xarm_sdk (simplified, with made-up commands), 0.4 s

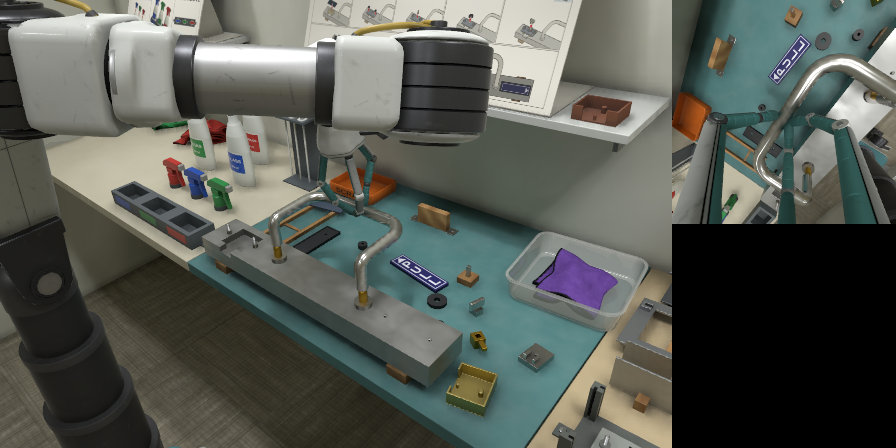R 518 -184 167, 23 1 -97, -97 2 -23, 14, tips 0 -16 196, 3 11 196, -4 11 196. Base. Camera -146 -763 672, 61 59 -52, 66 -75 -8
arm.set_servo_cartesian([518.1, -184.5, 166.7, -166.4, 0.7, -91.3])
arm.set_gripper_position(67)
arm.move_thumb(0.0, -16.0, 196.4)
arm.move_index(3.2, 11.4, 196.1)
arm.move_middle(-3.9, 11.3, 196.0)
base.move(0.0, 0.0, 0.0)

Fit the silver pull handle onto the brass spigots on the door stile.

arm.set_servo_cartesian([519.9, -184.6, 154.9, -168.2, 1.0, -90.7])
arm.set_gripper_position(197)
arm.move_thumb(0.0, 16.9, 182.3)
arm.move_index(-27.6, -15.7, 174.8)
arm.move_middle(27.0, -15.5, 175.2)
base.move(0.1, 0.1, 0.0)
